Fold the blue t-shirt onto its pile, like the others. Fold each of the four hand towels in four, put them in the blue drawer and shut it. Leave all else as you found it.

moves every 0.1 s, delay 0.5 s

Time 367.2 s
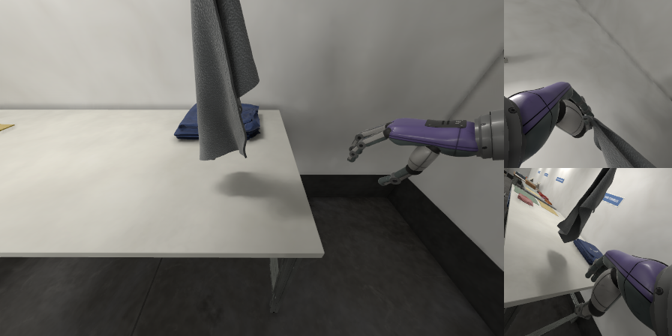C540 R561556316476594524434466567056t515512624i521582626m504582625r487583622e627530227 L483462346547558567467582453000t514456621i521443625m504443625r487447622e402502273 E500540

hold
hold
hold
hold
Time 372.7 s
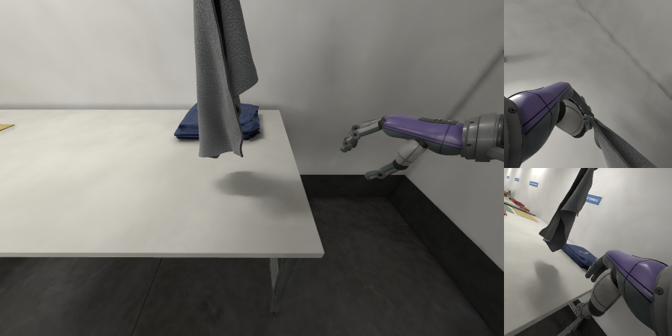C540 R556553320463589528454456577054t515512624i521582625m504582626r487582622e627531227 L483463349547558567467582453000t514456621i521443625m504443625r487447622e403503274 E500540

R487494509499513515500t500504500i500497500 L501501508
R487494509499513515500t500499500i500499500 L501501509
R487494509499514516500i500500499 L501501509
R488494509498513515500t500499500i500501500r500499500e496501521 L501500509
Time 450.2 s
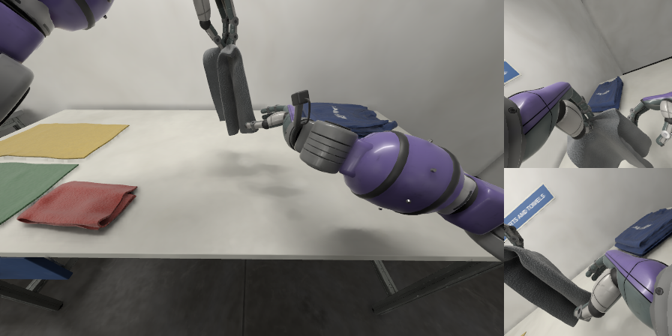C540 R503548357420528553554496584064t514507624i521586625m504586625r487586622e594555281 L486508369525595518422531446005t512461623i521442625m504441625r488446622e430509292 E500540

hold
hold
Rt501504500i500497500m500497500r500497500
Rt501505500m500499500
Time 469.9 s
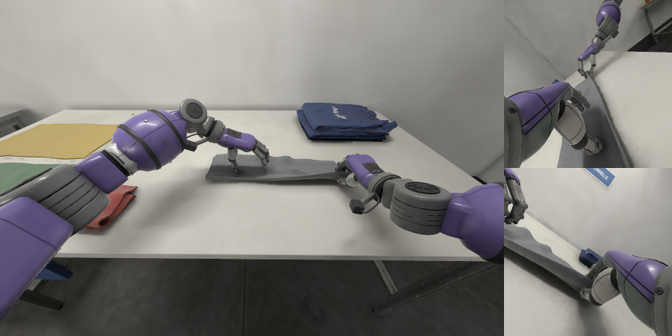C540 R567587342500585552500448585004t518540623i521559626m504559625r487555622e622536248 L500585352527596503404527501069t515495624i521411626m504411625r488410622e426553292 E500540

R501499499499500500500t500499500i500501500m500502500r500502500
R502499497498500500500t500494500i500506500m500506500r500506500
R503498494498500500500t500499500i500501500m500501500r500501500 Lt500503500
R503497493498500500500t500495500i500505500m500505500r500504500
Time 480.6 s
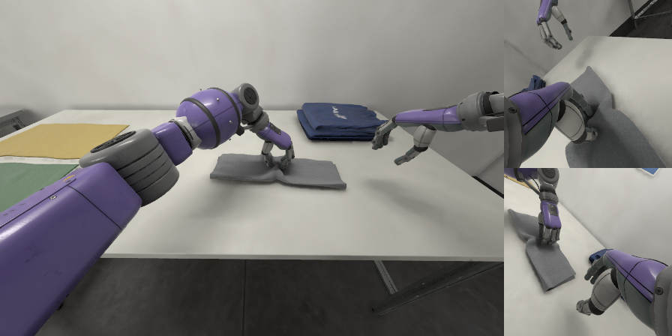C540 R586561337494599513459486590044t515517624i521576625m504576626r487576622e624526240 L520586357501600505401501511030t515476625i521431625m504431625r488430621e457541299 E500540

L500499500t500511500i500489500m500490500r500489500
L500500500t500513500i500488500m500488500r500488500
L500502500
L500504500
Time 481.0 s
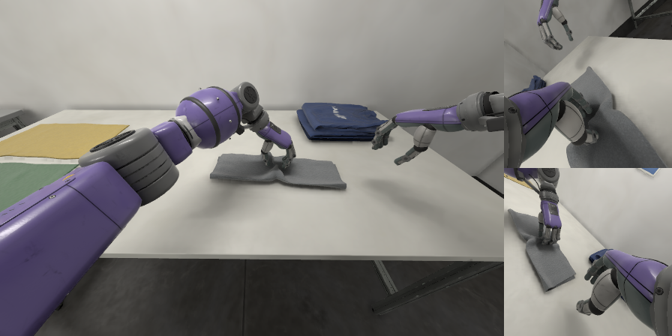C540 R586561337494599513459486590044t515517624i521576625m504576626r487576622e624526240 L520585357501600505401501511040t515481625i521426626m504425625r488425621e457541299 E500540

L500504500
L500504500
L500505500
L500505500
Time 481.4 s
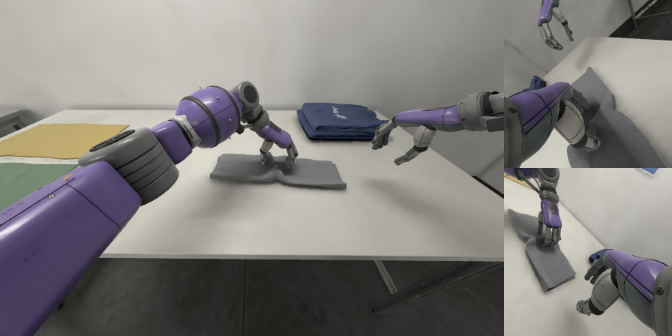C540 R586561337494599513459486590044t515517624i521576625m504576626r487576622e624526240 L520585357501600505401501511064t515492625i521414626m504414625r488413622e457541299 E500540

L500504500
L500503500
Lt501500500i500499500
R500500500
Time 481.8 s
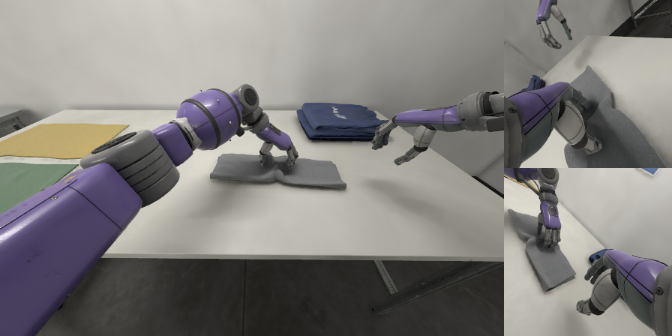C540 R586561337494599513459486590044t515517624i521576625m504576626r487576622e624526240 L520587357501600505401501511066t515494625i521413626m504413625r488413621e458542299 E500540

Lm501500500
Lt501497500i500502500m501503500r500502500
Lt501493500i500503500m500502500r500505500
Lt501485500i500508500m500504500
Lt501479498i500511499m500506499r500505500
Lt501481497i500512499m500507499r500504500
Lt501487498i500510499m500508499r500507500
Lt500495499m500506500r500508500
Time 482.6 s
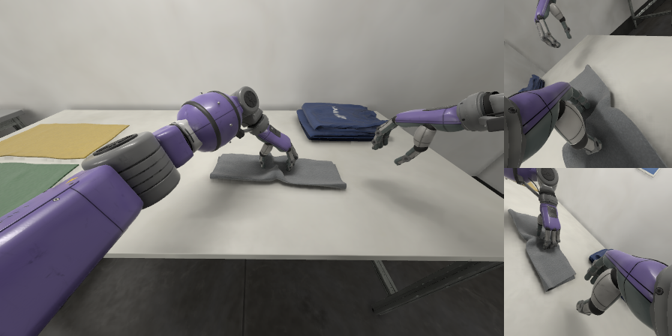C540 R586561337494599513459486590044t515517624i521576625m504576626r487576622e624526240 L520588357502600505401501511066t515494624i521413626m504413625r488413621e458542299 E500540

Lt500502501i500502500m500503501r500504500
Lt499510502i500497501m500498501r500498500
Lt499514502i500494501m500496501r500495500
Lt499513501i500493500m500496500r500495500
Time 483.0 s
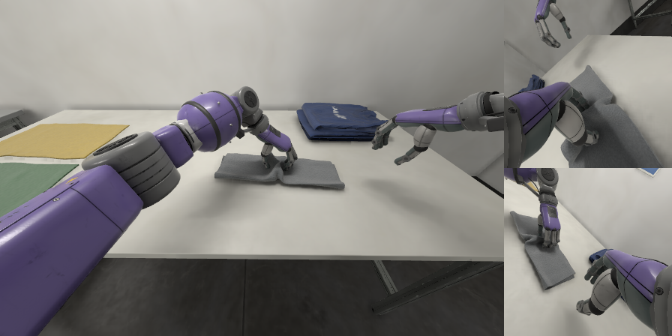C540 R586561337494599513459486590044t515517624i521576625m504576626r487576622e624526240 L521588357502600505401501511037t516474623i521424625m504420624r488420621e458542299 E500540

Lt500511500i500494500m500496500
Lt500508500i500495500
Lt500506500
Lt500499500i500501500m500502500r500502500
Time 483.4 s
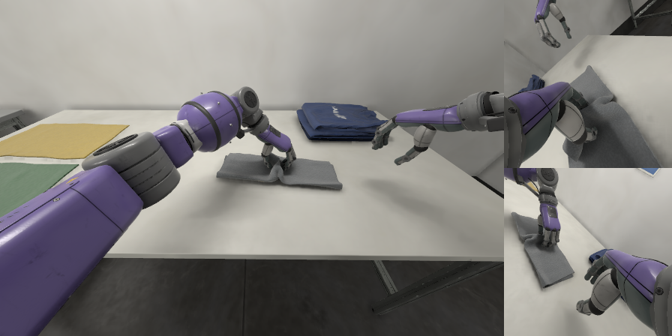C540 R586561337494599513459486590044t515517624i521576625m504576626r487576622e624526240 L521588357502600505401501511036t515476624i521426625m504424625r488424622e458542299 E500540

Lt501493500i500502500m500501500r500505500
Lt501485499i500507500m500503500
Lt502477497i500511499m500505500
Lt502477495i500513498m500507499r500502500
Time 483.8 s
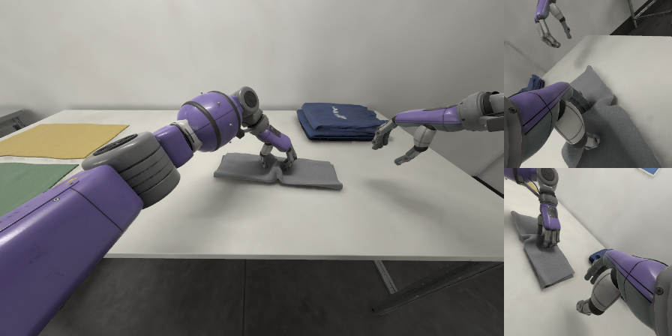C540 R586561337494599513459486590044t515517624i521576625m504576626r487576622e624526240 L521588357502600505401501511052t515487624i521420625m504420625r488420622e458542299 E500540

Lt501483496i500512498m500508499r500505500
Lt500493499r500507500
Lt500500501i500504500m500504500r500507500
Lr500505500
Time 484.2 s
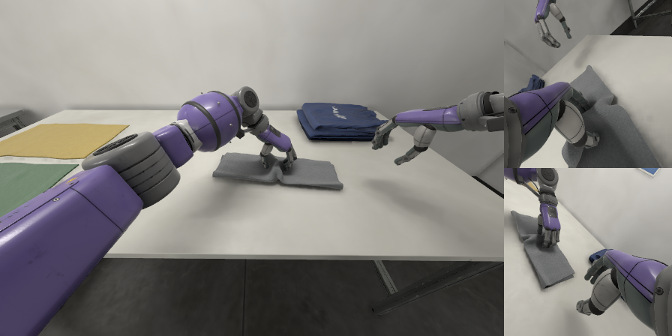C540 R586561337494599513459486590044t515517624i521576625m504576626r487576622e624526240 L521588357502600505401501511037t515476623i521425625m504422625r488424622e458542299 E500540

Lt500501501m500502501r500504500
Lt500499500i500504499m500503500r500503500
Lt500495499i500506499m500504500r500503500
Lt500492498i500508499m500505499r500503500
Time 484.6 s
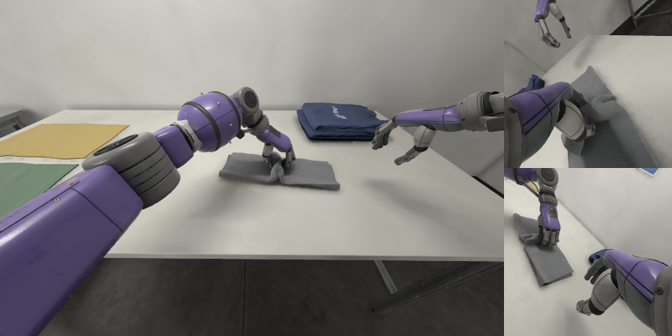C540 R586561337494599513459486590044t515517624i521576625m504576626r487576622e624526240 L521588357502600505401501511017t516464621i521433624m504430624r488430622e458543299 E500540

Lt501487496i499510498m500505499
Lt501486495i499511497m500506498r500502500
Lt501486495r500503500
Li500511497m500505499
Lm500505499
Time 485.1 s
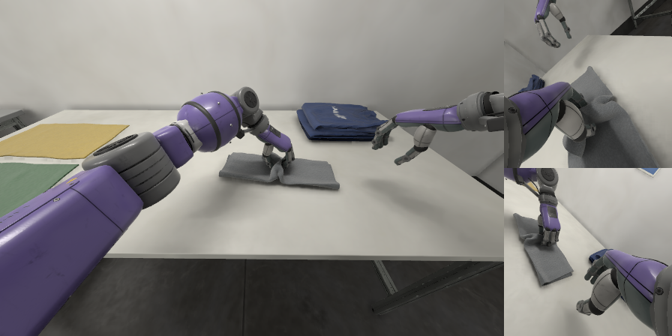C540 R586561337494599513459486590044t515517624i521576625m504576626r487576622e624526240 L521588357502600505401501511017t516465622i521434624m504432625r488435622e458543299 E500540

Lt501486495
Li500511497m500505499r500502499
hold
Li499512496m500506498r500503500
Lt501485494
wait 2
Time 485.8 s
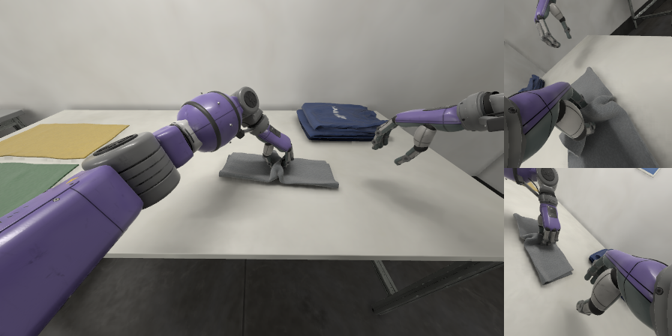C540 R586561337494599513459486590044t515517624i521576625m504576626r487576622e624526240 L521588357502600505401501511011t516462622i521437625m504436625r487439622e458542299 E500540

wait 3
L499494500
L499486500500499500500
L500481500
L501480499499499499500i500512497
L501481498
L500481499
L500480499499500499500t502484494i500512496m501505498r500502499
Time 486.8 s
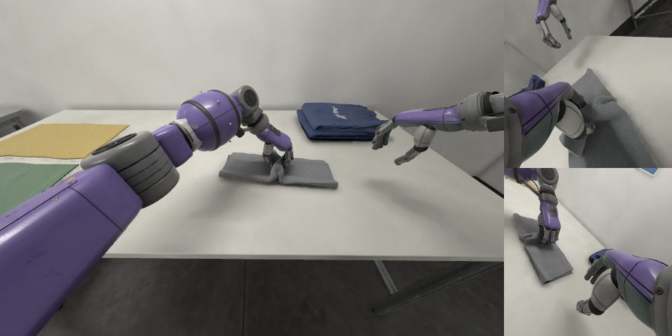C540 R586561337494599513459486590044t515517624i521576625m504576626r487576622e624526240 L520585356502600505401501511010t516462622i520437625m504437624r487440622e457541299 E500540

L501480498
L502480496499499499500
L503480494
L504480494499499498500m500505498e494490500
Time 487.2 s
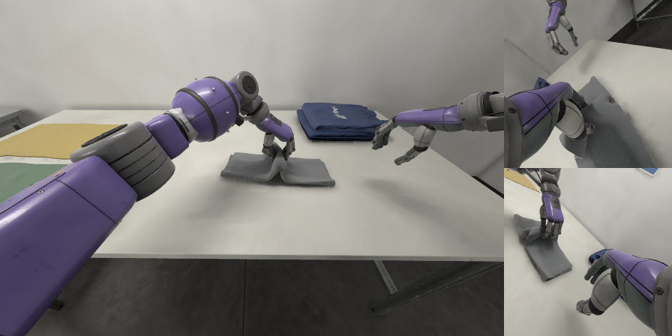C540 R586561337494599513459486590044t515517624i521576625m504576626r487576622e624526240 L520577356502600504400502510010t516462622i521438625m504437624r487440622e456538299 E500540

L504480494499499498500
L504479493500498498500
L504479493
L504479493499499498500
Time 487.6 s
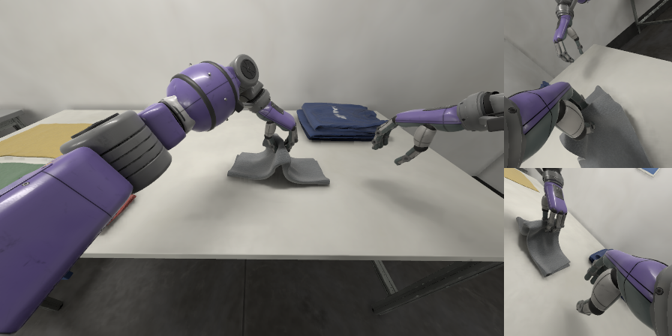C540 R586561337494599513459486590044t515517624i521576625m504576626r487576622e624526240 L521569354504600503400503509009t516462622i521438625m504438624r487440622e455534299 E500540

L504480493499499498500
L504480494499499498500
L504479494499499498500
L505479493
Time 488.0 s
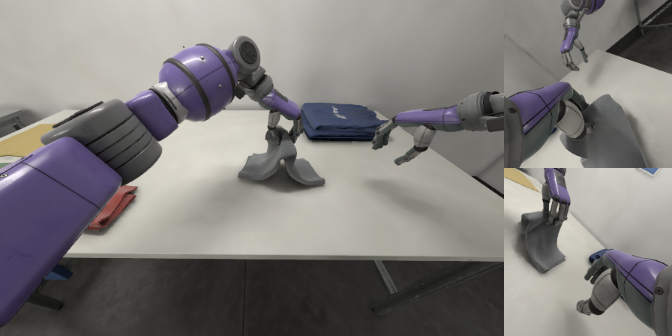C540 R586561337494599513459486590044t515517624i521576625m504576626r487576622e624526240 L523561352506600503400506507009t516462622i521438625m504438624r487440622e453531299 E500540

L505481492500499498500
L507485490
L509489488499499499500
L512491486499499499500e497495499
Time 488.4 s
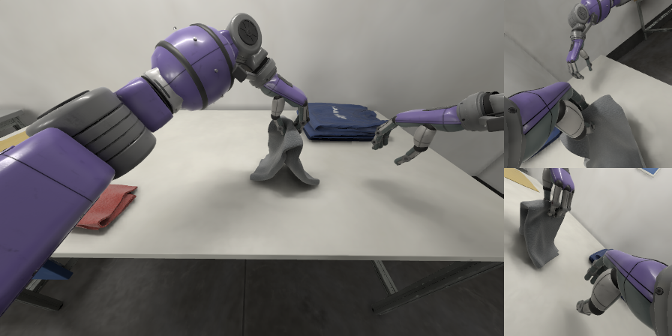C540 R586561337494599513459486590044t515517624i521576625m504576626r487576622e624526240 L525551349509600501401509505009t516462622i521437625m504438624r487440622e452527299 E500540

L512492486499499499500
L511492486499499499500
L512492486500499498500
L512492487500499498500
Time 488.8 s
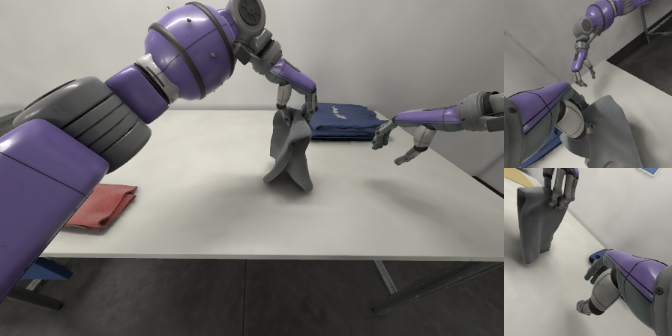C540 R586561337494599513459486590044t515517624i521576625m504576626r487576622e624526240 L527545345510599501401510504009t516462622i521437625m504437624r487440622e451525299 E500540

L511492486499499499500
L511491486499499499500i499513496
L511492486
L508495486
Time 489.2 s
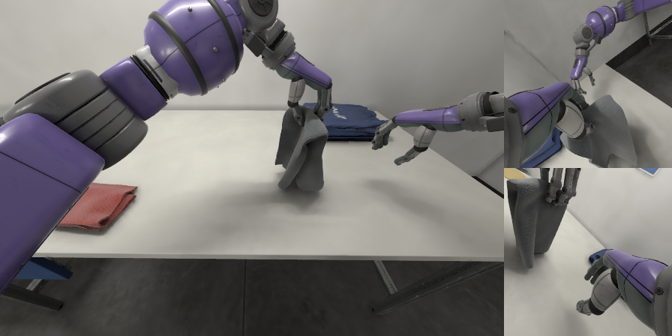C540 R586561337494599513459486590044t515517624i521576625m504576626r487576622e624526240 L533541339512599501401512502009t515462622i521437625m504437624r487440622e451524299 E500540

L504499486m500506498r500502500
L501500487
L501500487t502484494
L502500487
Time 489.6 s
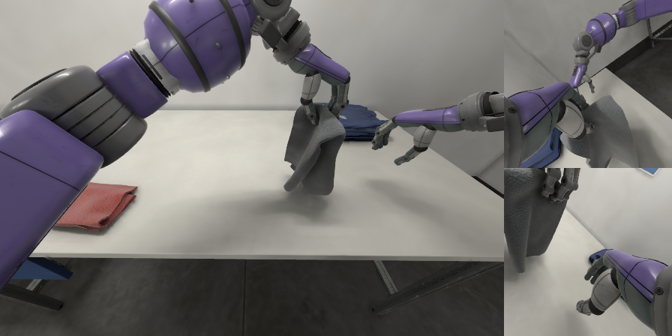C540 R586561337494599513459486590044t515517624i521576625m504576626r487576622e624526240 L538538333513599500401513501009t515462622i521437625m504437625r487440622e451522299 E500540

L502500487e493498499
L501500492r500502499
hold
hold
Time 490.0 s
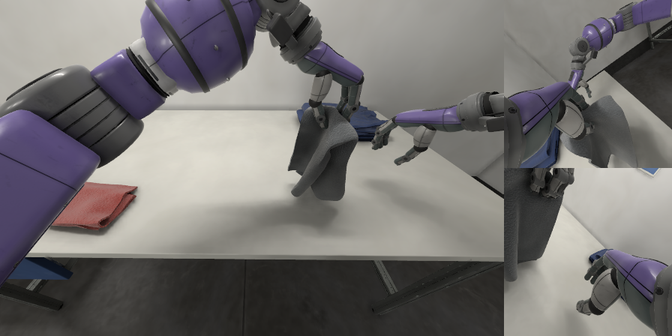C540 R586561337494599513459486590044t515517624i521576625m504576626r487576622e624526240 L539537327513599500401513501009t515462622i521437626m504438625r487441622e449523299 E500540

hold
L499500499
L495503499
L490507498
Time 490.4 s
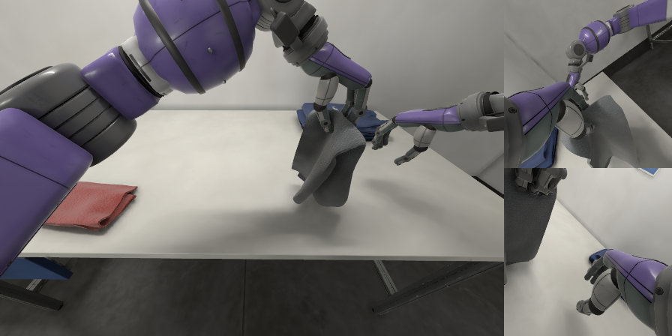C540 R586561337494599513459486590044t515517624i521576625m504576626r487576622e624526240 L540537323513599500401513501009t515462622i521437626m504438625r487441622e448522299 E500540

L487509498
L487510498
L487509498
L487509498
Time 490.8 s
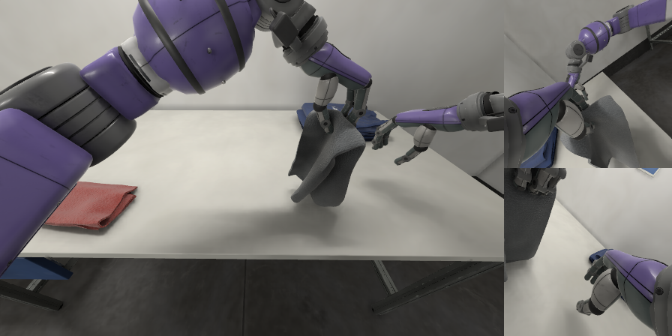C540 R586561337494599513459486590044t515517624i521576625m504576626r487576622e624526240 L539538323513599500401513501009t515462622i521437626m504438625r487441622e447523299 E500540

L487509498
L487509497
L487509497
L487509498
